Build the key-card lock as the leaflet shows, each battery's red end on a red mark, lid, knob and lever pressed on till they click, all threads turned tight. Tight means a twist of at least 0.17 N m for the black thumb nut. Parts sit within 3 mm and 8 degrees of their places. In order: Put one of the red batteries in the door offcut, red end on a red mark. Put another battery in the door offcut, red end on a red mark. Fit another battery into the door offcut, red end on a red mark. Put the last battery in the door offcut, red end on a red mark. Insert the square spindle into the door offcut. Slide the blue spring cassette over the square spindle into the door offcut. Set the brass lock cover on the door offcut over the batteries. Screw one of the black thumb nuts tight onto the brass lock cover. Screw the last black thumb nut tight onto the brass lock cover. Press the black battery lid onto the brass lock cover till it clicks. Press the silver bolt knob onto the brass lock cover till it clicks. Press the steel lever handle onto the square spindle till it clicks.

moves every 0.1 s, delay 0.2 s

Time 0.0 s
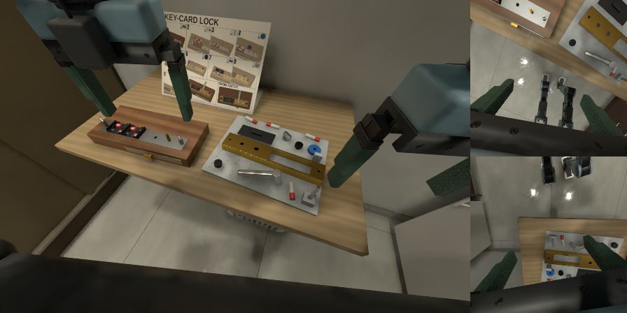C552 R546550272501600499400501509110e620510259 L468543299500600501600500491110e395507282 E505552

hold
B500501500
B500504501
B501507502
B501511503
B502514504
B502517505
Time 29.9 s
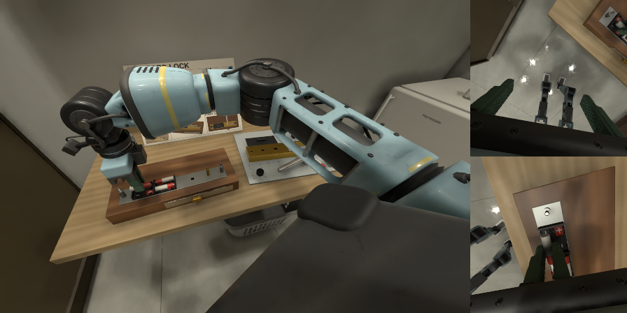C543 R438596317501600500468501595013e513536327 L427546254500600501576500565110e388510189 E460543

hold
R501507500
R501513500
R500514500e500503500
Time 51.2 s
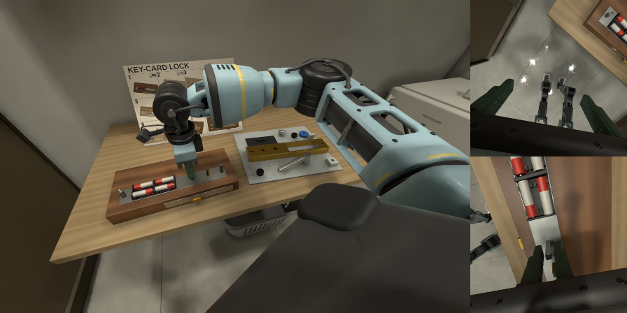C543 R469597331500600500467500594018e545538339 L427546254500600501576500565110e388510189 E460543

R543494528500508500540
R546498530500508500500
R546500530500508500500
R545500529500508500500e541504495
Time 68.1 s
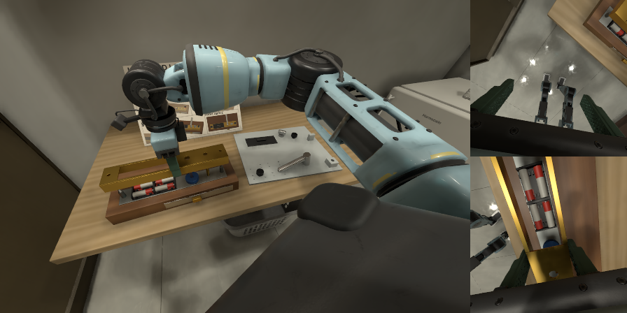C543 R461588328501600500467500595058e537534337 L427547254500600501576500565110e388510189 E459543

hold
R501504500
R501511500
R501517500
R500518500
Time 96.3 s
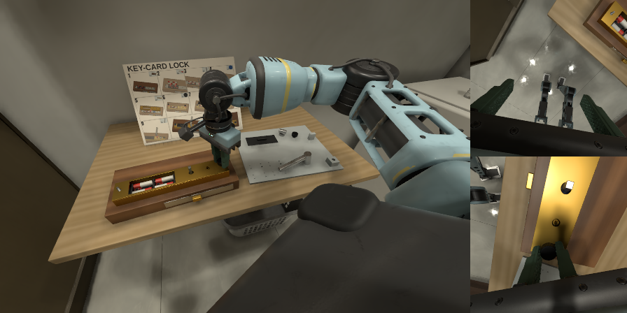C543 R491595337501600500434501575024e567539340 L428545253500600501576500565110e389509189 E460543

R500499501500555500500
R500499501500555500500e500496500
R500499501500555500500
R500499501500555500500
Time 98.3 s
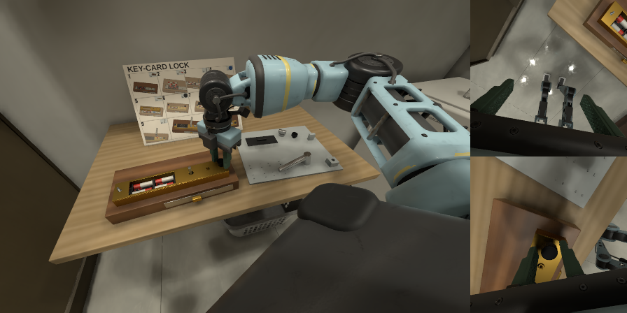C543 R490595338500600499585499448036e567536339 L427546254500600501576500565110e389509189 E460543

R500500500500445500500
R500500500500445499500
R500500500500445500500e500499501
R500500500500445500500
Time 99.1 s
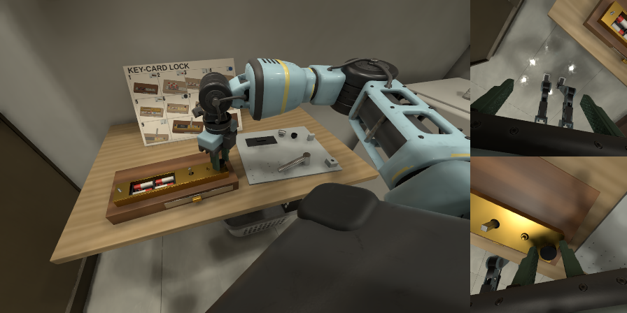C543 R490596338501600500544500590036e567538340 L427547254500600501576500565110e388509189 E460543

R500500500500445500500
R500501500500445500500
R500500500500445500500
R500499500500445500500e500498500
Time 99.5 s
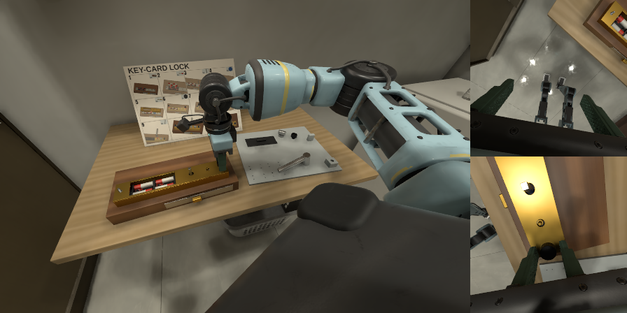C543 R490597338501600500463501593036e567539340 L427547254500600501576500565110e388510189 E460543

R500500500500445500500
R500500500500445500500
R500500500500444500500
R500500500500445500500e500499500
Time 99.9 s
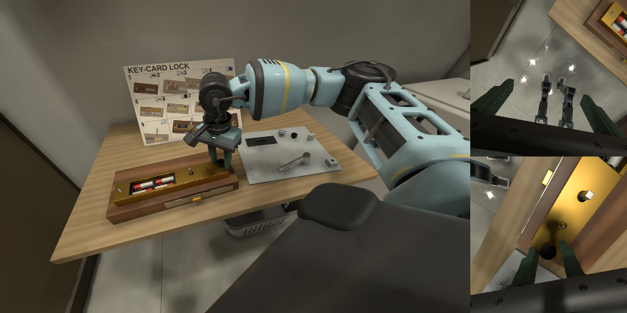C543 R490596338501600500406501535036e567540340 L427547254500600501576500565110e388510189 E460543

R500500500500445500500
R500500500500448500500
R500500500500468500500
R500500500500489500500
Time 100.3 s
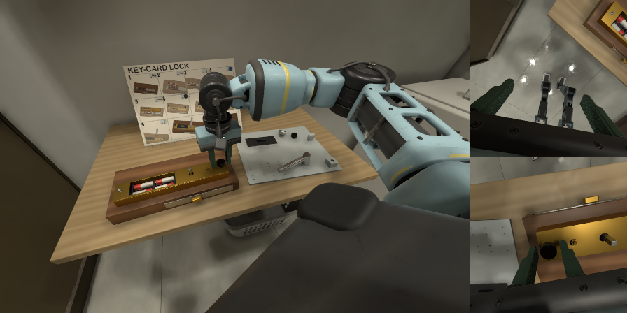C543 R490596338501600500411500454036e567540340 L427547254500600501576500565110e388509189 E460543

hold
hold
R500500500500522500479
R500500500500543500500
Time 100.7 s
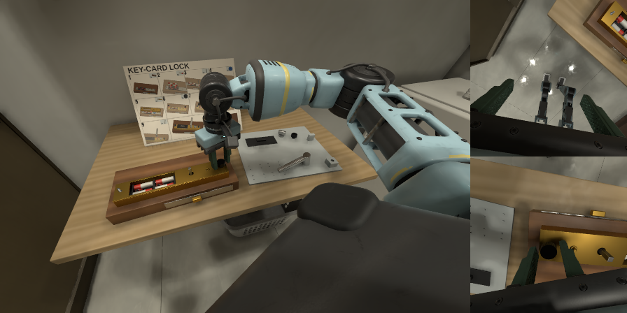C543 R490596338501600500422500438036e567541340 L427547254500600501576500565110e388509189 E460543

R500500500500551500500e500497500
R500500500500551500500
R500500500500551500500
R500500500500552500500e500498500
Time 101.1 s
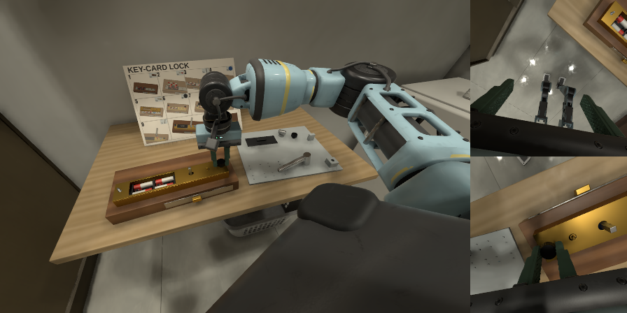C543 R490595338501600500400501494024e567540340 L427546254500600501576500565110e388509189 E460543

R500500500500552500500
R500500500500551500500
R499500500500551500500e499498500
R499500500500551500500
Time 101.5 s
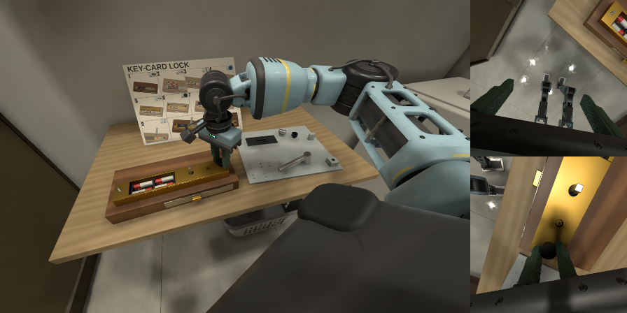C543 R491595338501600500425501566024e567539340 L427546254500600501576500565110e389509189 E460543

R499500500500551500500e500495500
R499500500500552500500
R499500501500552500500
R499500501500551501500
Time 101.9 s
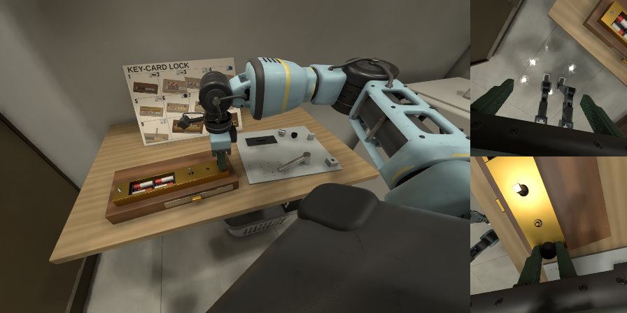C543 R491596338501600500492500600024e567538340 L427546254500600501576500565110e388509189 E460543

R499500501500551501500e500497500
R499500501500551500500
R499500501500552500500
R500500501500552500500
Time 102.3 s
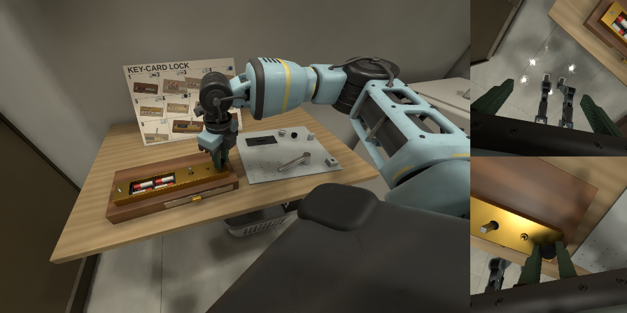C543 R490596338501600500564500577024e567538340 L427546254500600501576500565110e388509189 E460543

R500500500500552500500e500498501
R500500500500553500500
R500500500500553500500e500497500
R500500500500549500500
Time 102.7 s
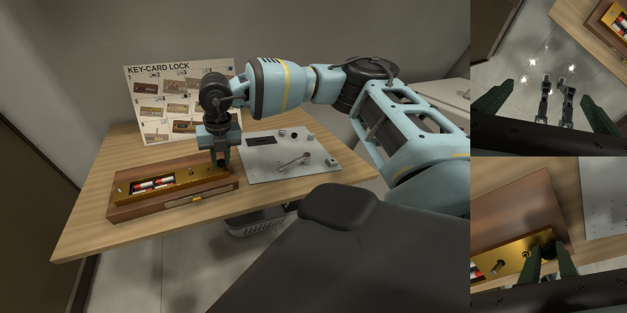C543 R490596338501600500599499510025e567538340 L427547254500600501576500565110e388509189 E460543

R500500500500531500500
hold
R500500500500503500500
hold
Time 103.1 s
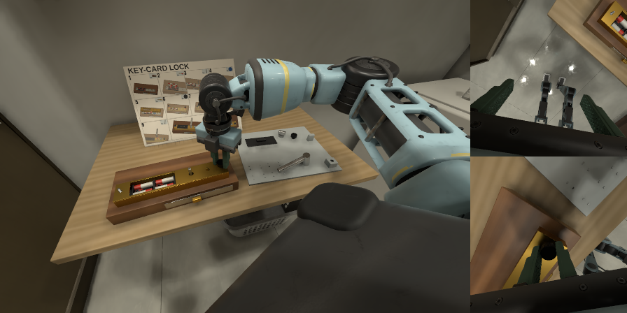C543 R490597338501600500590499456024e566538340 L427547254500600501576500565110e388510189 E460543

hold
R500500500500501500512
hold
hold
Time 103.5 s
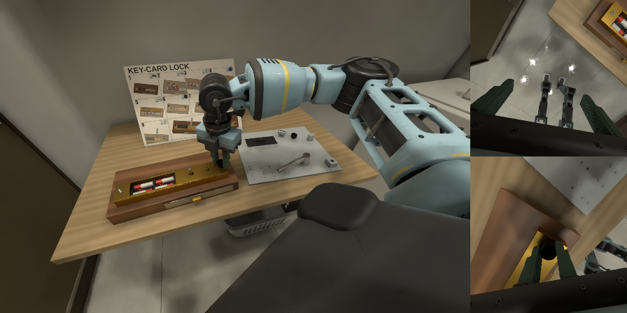C543 R490597338501600500589499455026e567538340 L427547254500600501576500565110e388510189 E460543

hold
R500498500
R500493500
R501486502500498500500
R511482509500488500500
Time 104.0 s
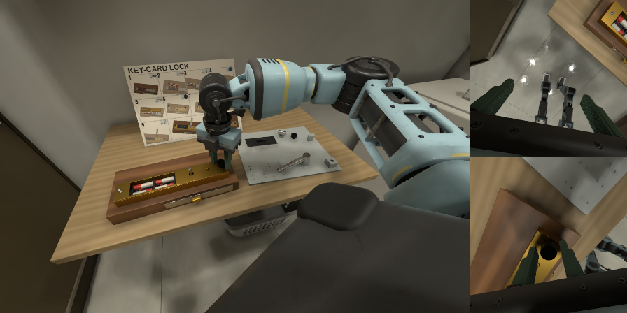C543 R490596338501600500589499455036e567538340 L427547254500600501576500565110e388510189 E460543

R523482518500477500500
R534488526500468500500e531499494
R540495531500463500506e536502492
R542498533500461500500e535505491
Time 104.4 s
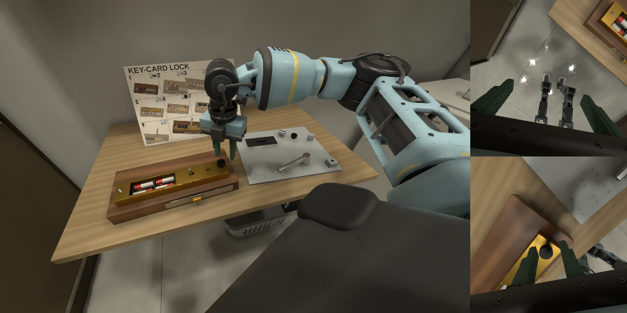C543 R495589342501600500596499471036e572536339 L427547254500600501576500565110e388510189 E460543

R542499533500460500500
R542500533501460500500
R543501533501460500500
R543501533500460499500
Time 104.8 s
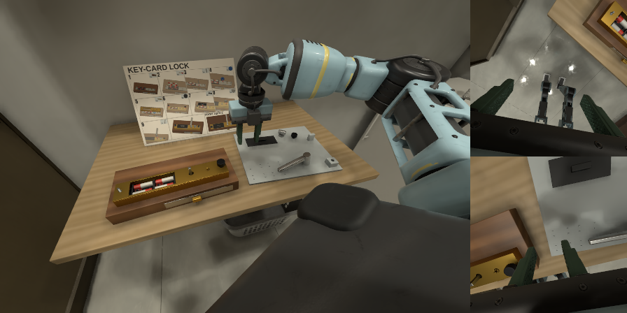C543 R513587356500600499596500528042e587537335 L427546254500600501576500565110e388509189 E460543

R542501533500460499500
R541504532501461500500
R540507531501461500500
R539512530500460500500e510503495
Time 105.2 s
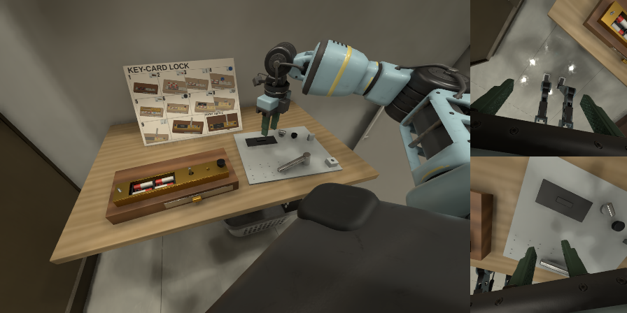C543 R532588370500600499563501578042e597541331 L427547254500600501576500565110e388509189 E460543

R537517529500460500500e507503497
R535522527501461499500e505504498
R532526525501463499500e502505499
R526523521500468500500
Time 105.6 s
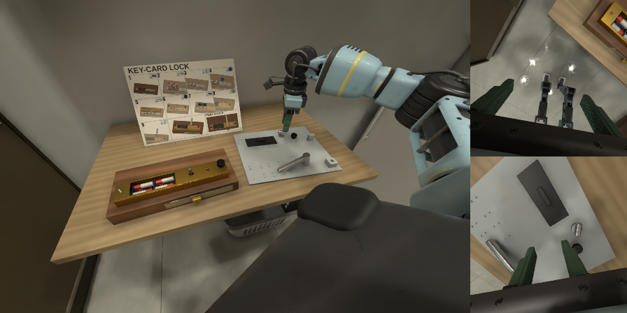C543 R549593383499600499509501600042e602543328 L427547254500600501576500565110e388510189 E460543

R520520516500475500500
R513514511501483500500
R508509506501489500500
R504504503
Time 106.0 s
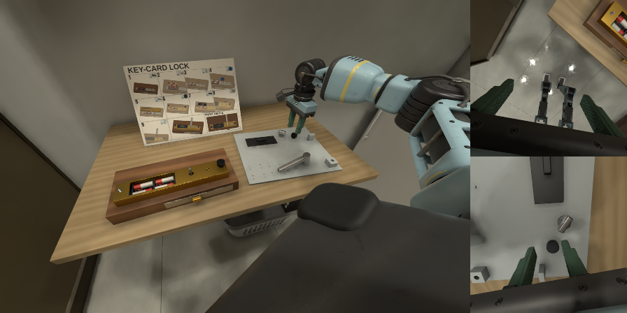C543 R561603393500600499462501593042e602545328 L427547254500600501576500565110e388509189 E460543

R502501501500498500500
hold
hold
R499508500
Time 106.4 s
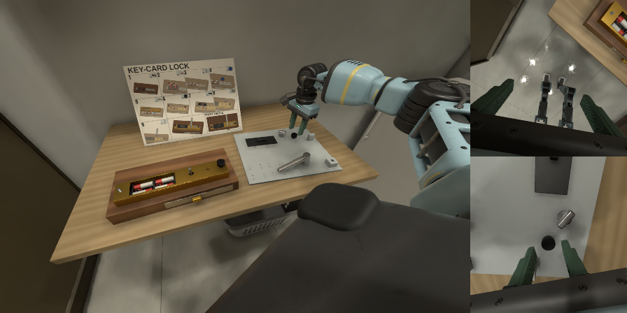C543 R563606394500600499453500588042e602545328 L427547254500600501576500565110e388509189 E460543

R499516500
R499518500
R500515500
R500509499
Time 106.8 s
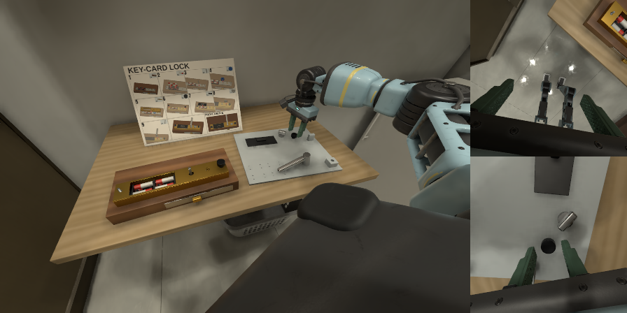C543 R563609394500600499453500588042e601546329 L427547254500600501576500565110e388509189 E460543

hold
hold
R500499500500500500460
R500499500500500500460
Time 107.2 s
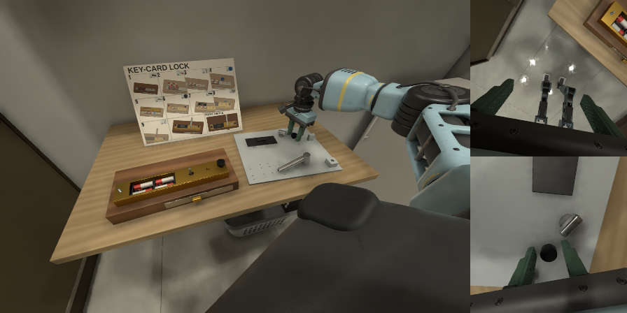C543 R563613394500600499453500588042e601547329 L427547254500600501576500565110e388509189 E460543

R500500500500500500462
hold
hold
hold
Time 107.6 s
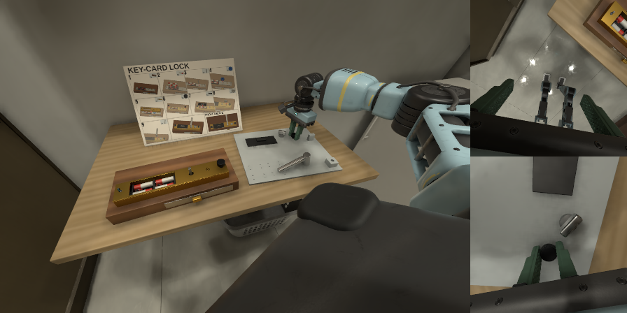C543 R563613394500600499453500588024e601547329 L427547254500600501576500565110e388509189 E460543

R499493500500499500500
R496485498500497500500
R485477491500490500500
R473472485500483499500
R465470480500478499500
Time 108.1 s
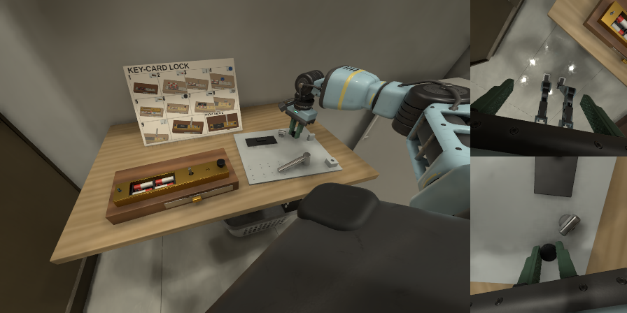C543 R562610394500600499451500587024e601546328 L427547254500600501576500565110e388509189 E460543

R461471477500476500500e494491504
R458476476500476500500e490491506
R455482475499475500500e485493509
R454489474499475500500e482494509
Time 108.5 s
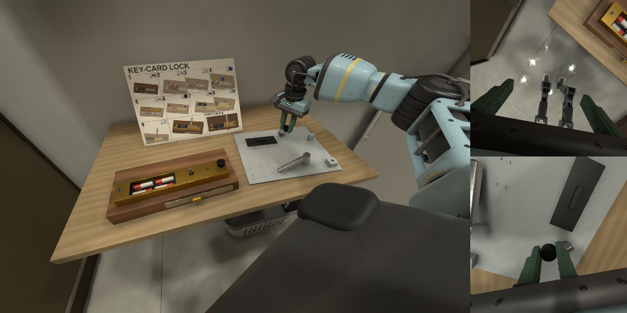C543 R548598386501600500426500568024e600544329 L427547254500600501576500565110e388510189 E460543

R452493474500475501500e480495508
R452497473500476500500e477496510
R452499472500476500500e473495510
R452499473499476500500e471495510
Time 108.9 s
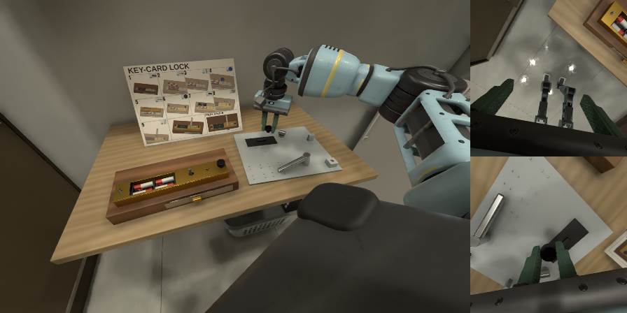C543 R528592374500600500406500535024e592541333 L427547254500600501576500565110e388510189 E460543

R453500473499477500500e468497510
R452500473500477500500e466496508
R452500473500476501500e464496507
R452500473500476501500e461497506
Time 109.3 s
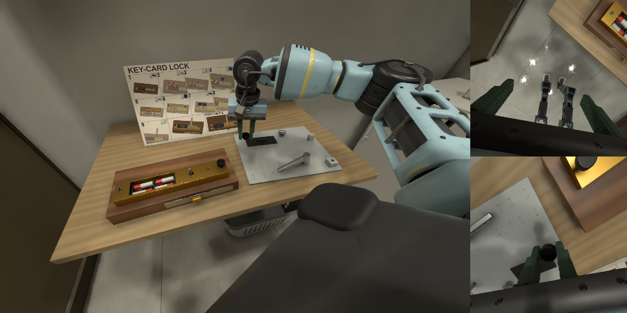C543 R507591362501600500400501500024e579539338 L427547254500600501576500565110e388509189 E460543

R453500473500476500500e459497504
R453500473500477500500e457497501
R452500472500477500500
R452500473500476500500
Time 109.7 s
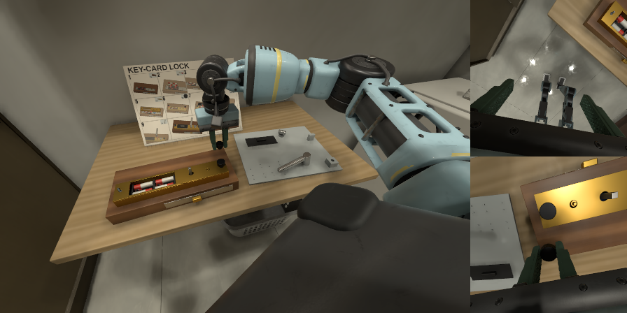C543 R486591350501600500407501463024e562537340 L427547254500600501576500565110e388509189 E460543

R453500473500476500500
R453500473500476501500
R453499473500476501500
R453499473500477500500
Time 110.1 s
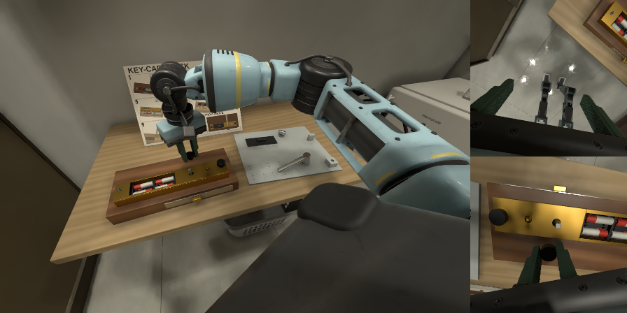C543 R465591339501600500426501433024e541537338 L427547254500600501576500565110e388509189 E460543

R453500472500477500500e452497479
R454501473500477500500
R456500475500478501500
R463501478500481501500
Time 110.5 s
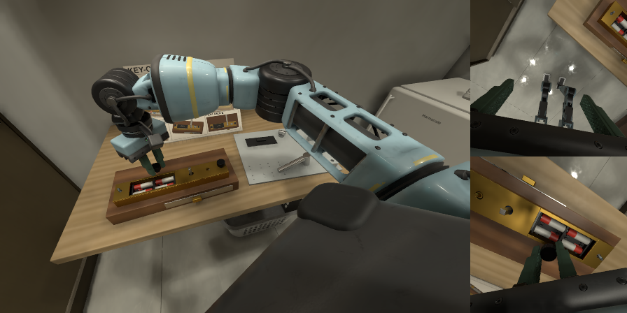C543 R444592327501600500455500411024e520538331 L427547254500600501576500565110e388510189 E460543

R470499483500485501500
R480499489500490500500
R488500493501494500500
R495500497
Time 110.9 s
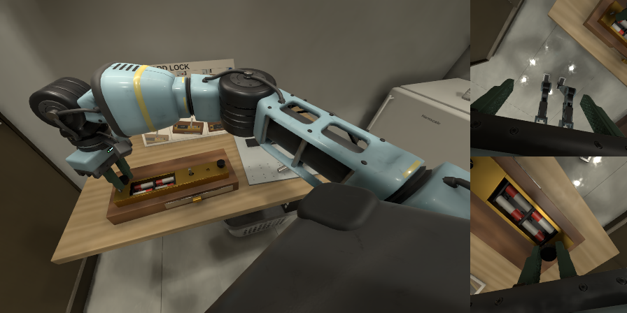C543 R427592317501600500482500402024e504539320 L427547254500600501576500565110e388510189 E460543

R499500500500499500500
hold
hold
R500505499
